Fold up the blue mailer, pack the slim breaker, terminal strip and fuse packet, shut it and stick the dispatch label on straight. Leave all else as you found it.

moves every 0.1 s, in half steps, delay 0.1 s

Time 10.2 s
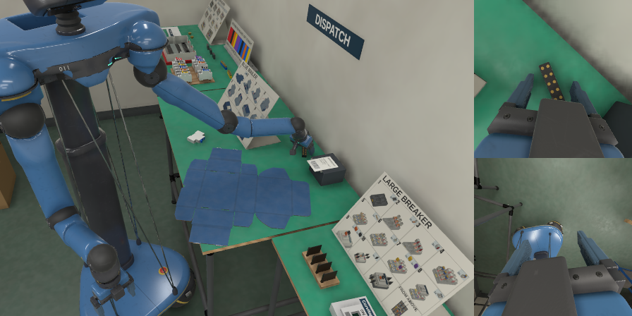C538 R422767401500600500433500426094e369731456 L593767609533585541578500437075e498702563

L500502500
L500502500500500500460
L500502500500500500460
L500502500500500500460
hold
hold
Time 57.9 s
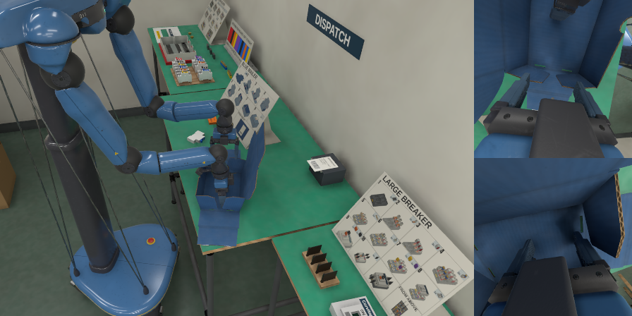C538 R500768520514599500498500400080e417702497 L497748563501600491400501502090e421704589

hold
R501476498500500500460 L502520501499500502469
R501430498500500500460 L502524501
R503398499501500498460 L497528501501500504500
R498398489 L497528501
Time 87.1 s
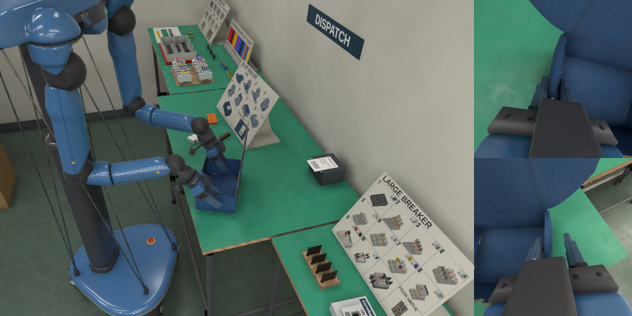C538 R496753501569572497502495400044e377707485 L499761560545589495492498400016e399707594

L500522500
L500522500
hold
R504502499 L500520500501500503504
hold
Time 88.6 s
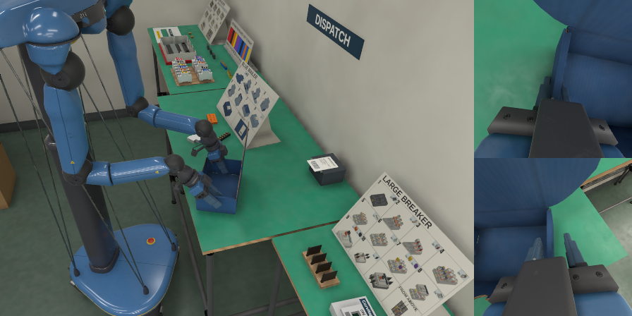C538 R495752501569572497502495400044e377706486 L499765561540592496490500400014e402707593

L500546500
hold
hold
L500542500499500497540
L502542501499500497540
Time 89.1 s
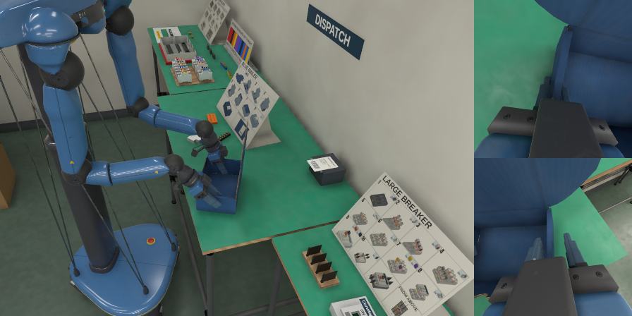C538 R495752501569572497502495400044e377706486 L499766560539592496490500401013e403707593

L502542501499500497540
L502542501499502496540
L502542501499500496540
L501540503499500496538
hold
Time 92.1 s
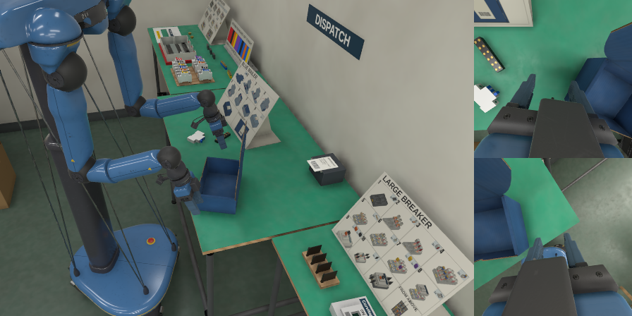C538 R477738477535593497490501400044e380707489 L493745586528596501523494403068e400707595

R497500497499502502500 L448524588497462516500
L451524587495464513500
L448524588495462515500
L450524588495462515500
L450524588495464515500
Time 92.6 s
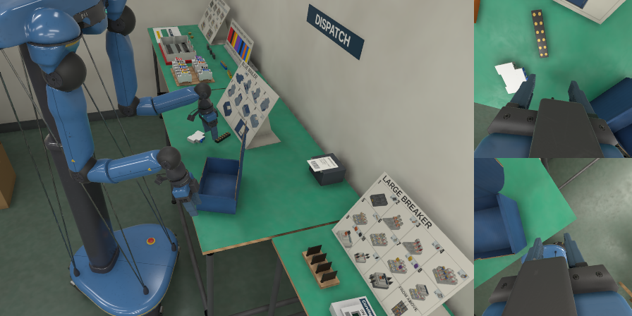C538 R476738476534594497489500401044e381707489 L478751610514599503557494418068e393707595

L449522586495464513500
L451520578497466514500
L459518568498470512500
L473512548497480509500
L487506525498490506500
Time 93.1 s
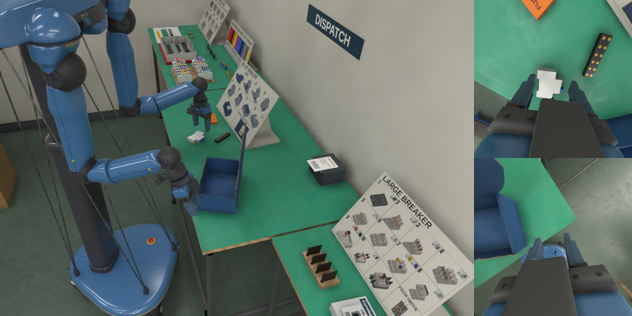C538 R476738476534594497489500401044e381707489 L466757631502600500580499439068e394707594

L496504511501496503500
L499502504502498501500
hold
hold
hold
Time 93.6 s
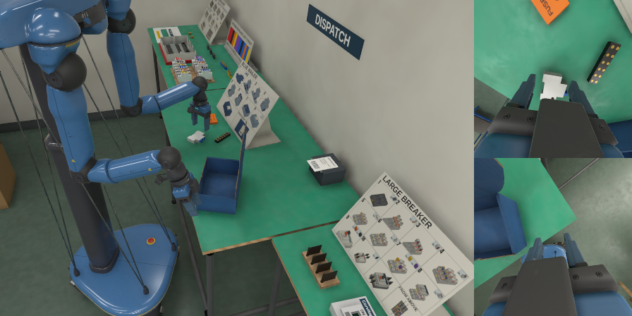C538 R476738476534594497489500401044e381707489 L465757633500600500582500442068e395707594

L500520500
L502538501
L501538498
L501530498
L500528500
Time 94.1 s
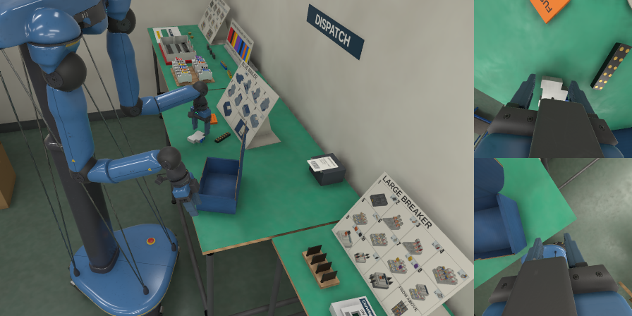C538 R476738476534594497489500401044e381707489 L465764633500600500582500442068e395707594

L500524500
L500514500
hold
hold
hold
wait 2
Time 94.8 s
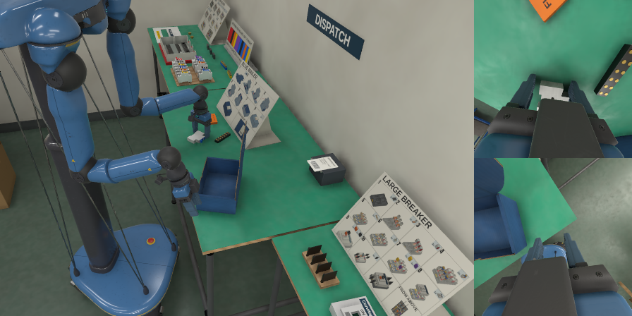C538 R476738476534594497489500401044e381707489 L465768633500600500581500442068e395707594

L497498501
hold
hold
hold
L500500500500500500467
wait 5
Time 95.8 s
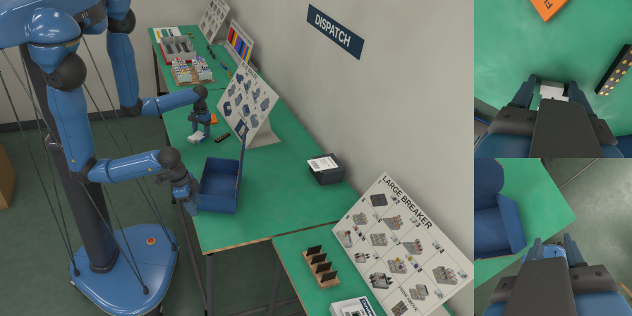C538 R476738476534594497489500401044e381707489 L465768633500600500581500442059e395707594

hold
hold
L501484496
L505456491500502500500
L516446472500508500500
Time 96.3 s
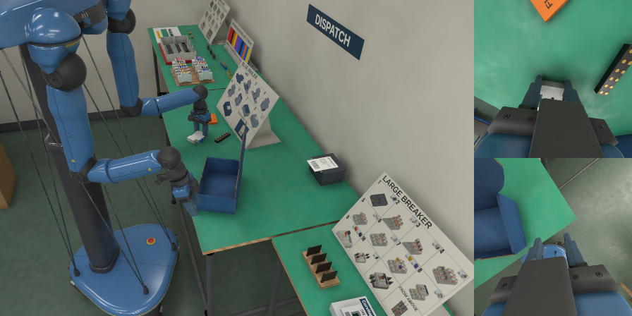C538 R476738476534594497489500401044e381707489 L465768633500600500582500442043e395707594

L535454442501518498500
L546464423499524497500
L551470416499524497500
L553472415499524497500
L553470415499524497500
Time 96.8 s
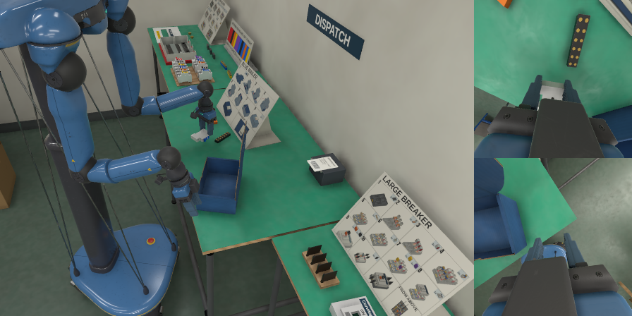C538 R476738476534594497489500401044e381707489 L473756620501600500572500431043e397707595

L551472414499524497500
L551472414499524497500
L551470414499524497500
L551470414499526497500
L546474412498526499500
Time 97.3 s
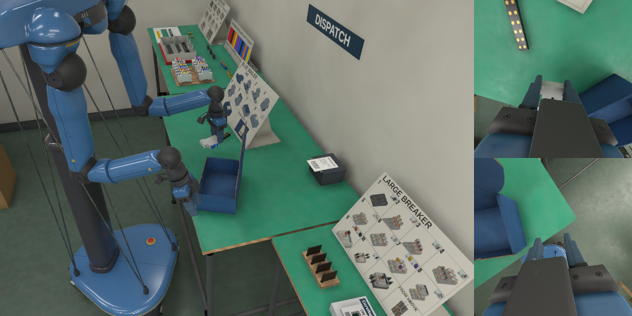C538 R476738476534594497489500401044e381707489 L489748594504600500553498415043e409706595

L541478408498524499500
L529482404500524500500
L517486402500526500500
L507490401500526500500
L497494399499524502500
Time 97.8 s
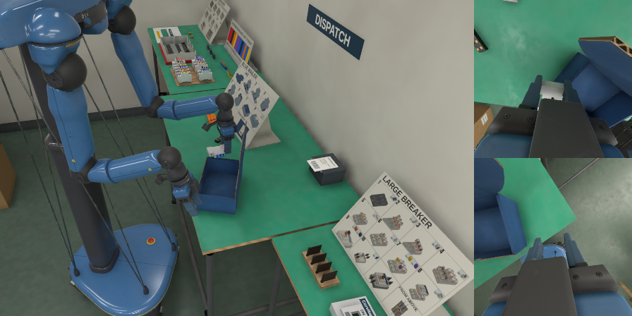C538 R476738476534594497489500401044e381707489 L498743570504600500533498406043e421704588

L491498397499524502500
L489500399499524502500
L489500399499524504500
L489502399501524504500
L489500405501524503500
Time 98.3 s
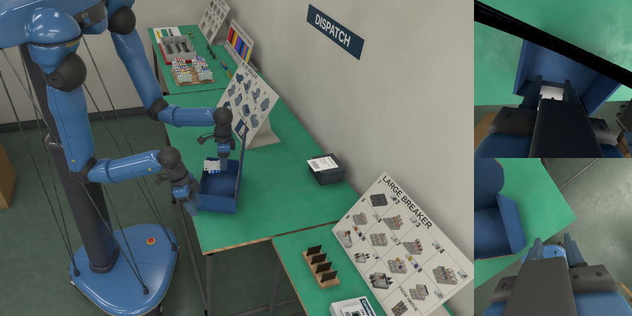C538 R476738476534594497489500401044e381707489 L497742539502600500508499400043e428700578

L488500413499522502500
L490500431499516502500
L496498458499510502500
L498498482
hold
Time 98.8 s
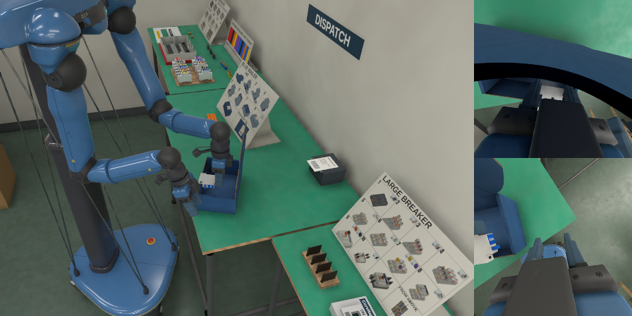C538 R476738476534594497489500401044e381707489 L495743519500600501491501400043e432695567

L500498500
hold
hold
L504530499
L511562500
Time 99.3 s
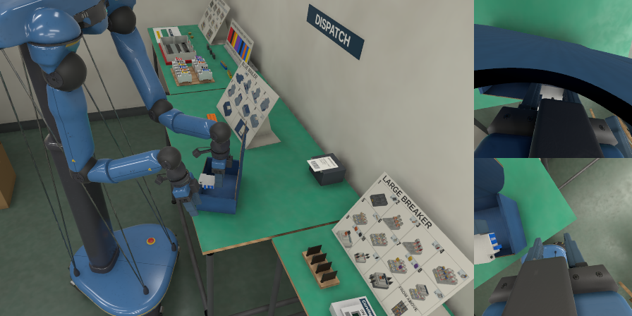C538 R476738476534594497489500401044e381707489 L495742518500600500490500401043e433695567

L513572498
L515570499
L513562498
L509552499
L507540498
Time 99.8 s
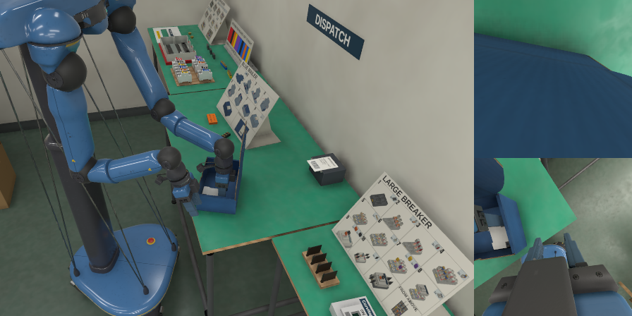C538 R476738476534594497489500401044e381707489 L498761517499600500490500401043e435693566

L504528499
L502514501
hold
R500500500
hold
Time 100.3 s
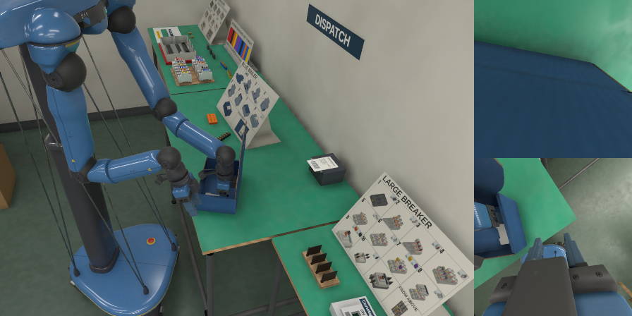C538 R476738476534594497489500401044e381707489 L499768517500600500490500401043e437692564

L500500500500502500512
hold
hold
hold
hold
hold
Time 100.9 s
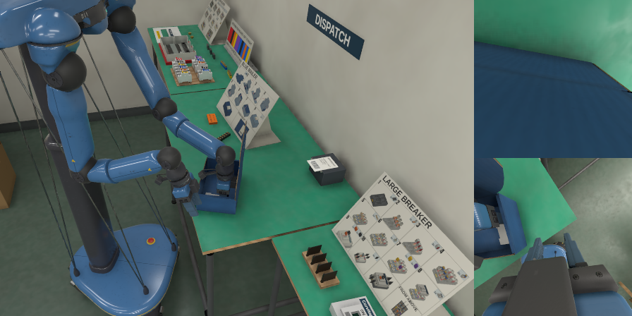C538 R476738476534594497489500401044e381707489 L499768517500600500489500401054e437692564

L498492499
L491456501
L484418503
L482402504
L482404510500496500500
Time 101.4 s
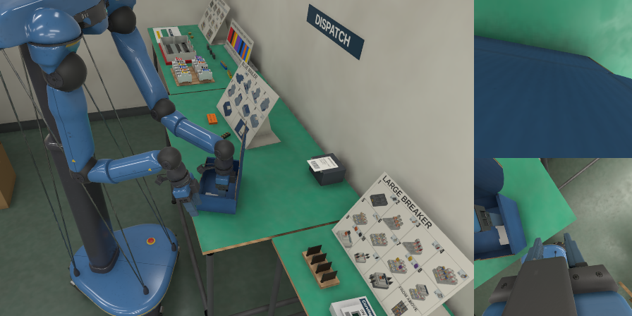C538 R476738476534594497489500401044e381707489 L498758517500600500489500401055e434694566

L491430544500488500500
L503460577501482498500
L509482596501476498500
L510494605498474499500
L510498605498474499500
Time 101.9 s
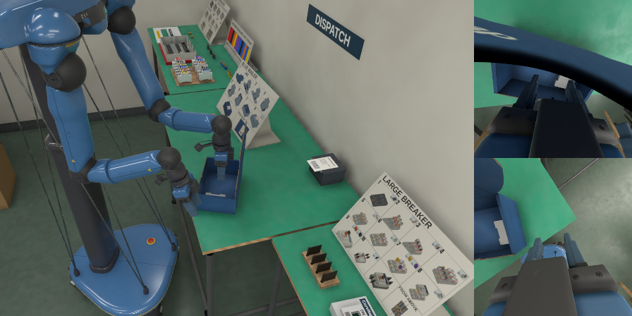C538 R476738476534594497489500401044e381707489 L496742532502600499502499400055e429699575

L510500603501474498500
L511500601501474498500
L509500601501474498500
L507502600501474498500
L505508601501474498500
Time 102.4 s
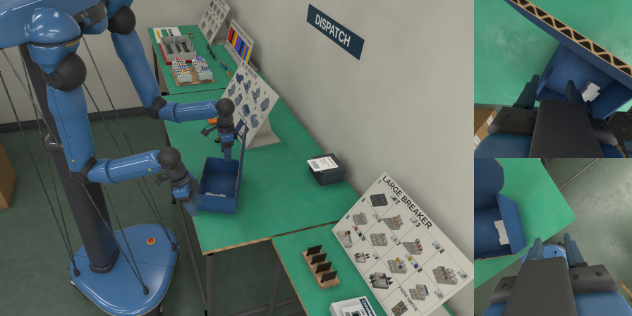C538 R476738476534594497489500401044e381707489 L499742561504600498527498404055e423703586

L500512602500474500500
L496518602500476500500
L492522601502476501500
L489526598501474503500
L487528597501474503500
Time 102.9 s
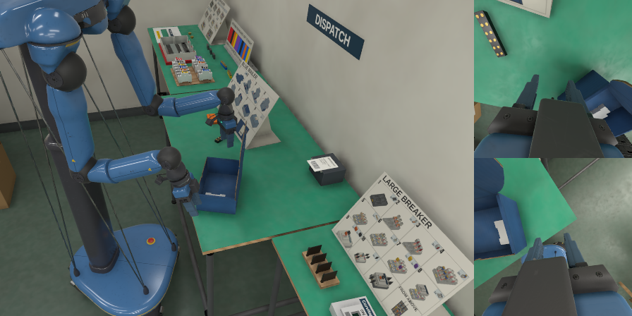C538 R476738476534594497489500401044e381707489 L498746589504600499549497413055e418705594

L487530597501474503500
L487530597501474503500
L488528595501476503500
L488526589501478503500
L490522577501480503500
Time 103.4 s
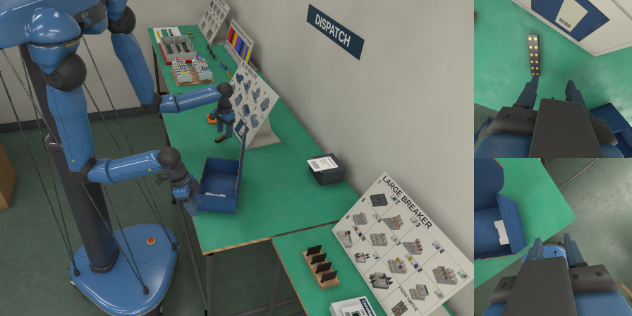C538 R476738476534594497489500401044e381707489 L495754616501600499569499428055e416705599

L493516550501486503500
L497508527502492501500
L498502512
hold
hold
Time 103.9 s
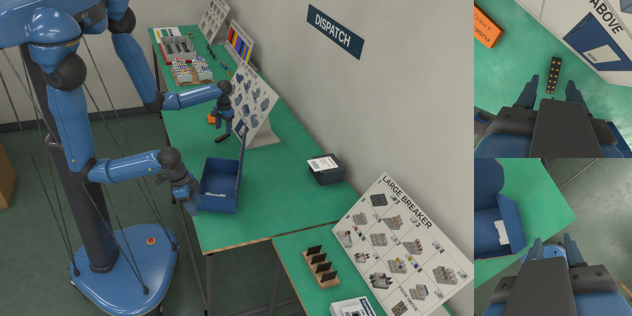C538 R476738476534594497489500401044e381707489 L493758629500600500577500436055e418705602

hold
L499524496
L497548490
L496550492
L499538497
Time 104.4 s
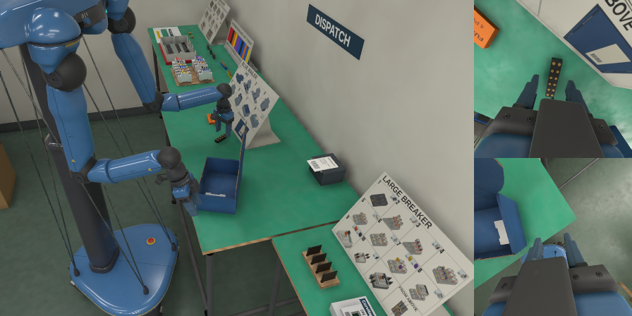C538 R476738476534594497489500401044e381707489 L493762628500600500577500436055e417705602

L500520500
hold
hold
L498500499500500500460
L498500499500500500460
L500498500500500500460
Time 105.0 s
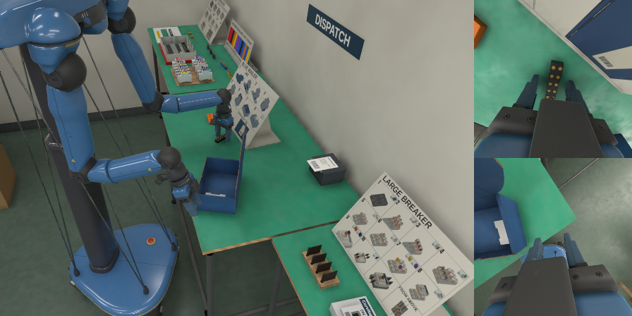C538 R476738476534594497489500401044e381707489 L492769627500600500577500436055e417705602

hold
L500500500500500500460
hold
hold
hold
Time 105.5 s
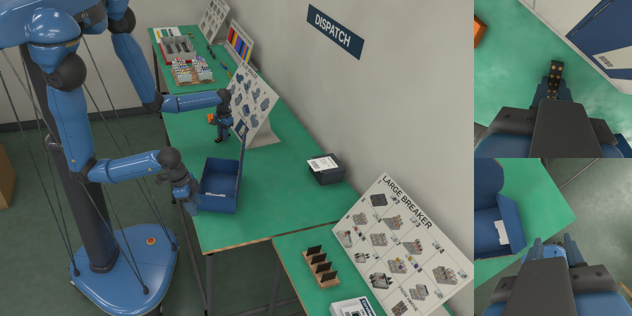C538 R476738476534594497489500401044e381707489 L492769627500600500577500436021e417705602

L501494498
L499472496
L501448485500504500500
L506446458501514498500
L511456427501522498500
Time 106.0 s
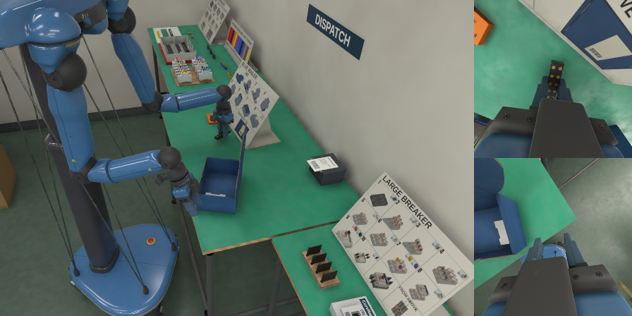C538 R476738476534594497489500401044e381707489 L493763626500600500576500435021e416705601

L513462414499526497500
L515464410499528497500
L513466409499528497500
L513468409499528497500
L513468409499528497500
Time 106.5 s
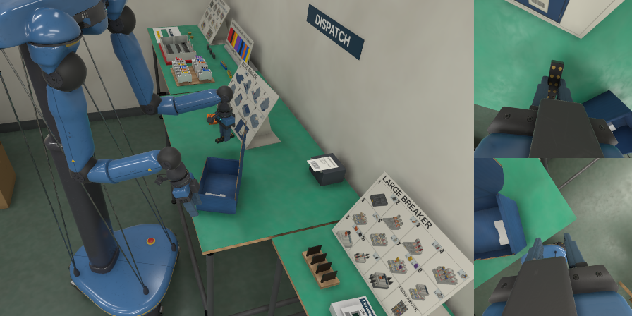C538 R476738476534594497489500401044e381707489 L496752603503600500558499419021e416705597

L513468409499528497500
L511470408500528500500
L507474407500528500500
L504480404500528500500
L500488404500528500500
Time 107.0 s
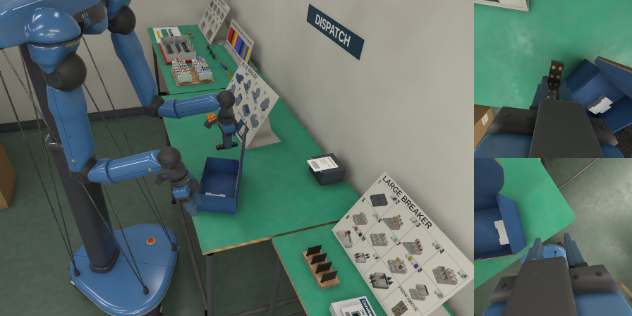C538 R476738476534594497489500401044e381707489 L499743575504600500531499405021e420704591

L495492405499528502500
L491496404499528504500
L489500403499528502500
L489502405501528503500
L490500414501526503500
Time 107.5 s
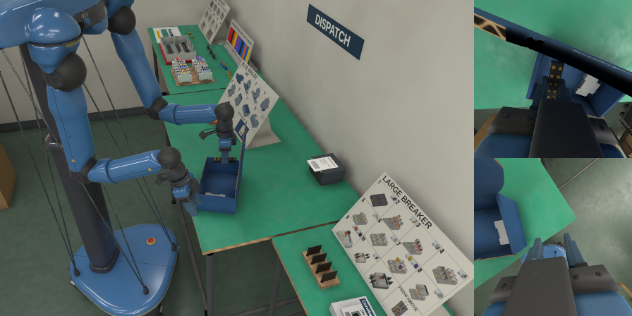C538 R476738476534594497489500401044e381707489 L498742550502600500507499400021e426702582

L490500425499522502500
L495500447499514502500
L497500471499508502500
L497500490
hold
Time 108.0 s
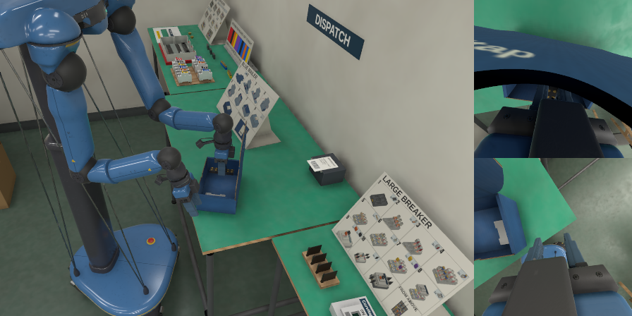C538 R476738476534594497489500401044e381707489 L496743533500600500490500401021e430699575

hold
hold
L500530500
L500562500
L500572500
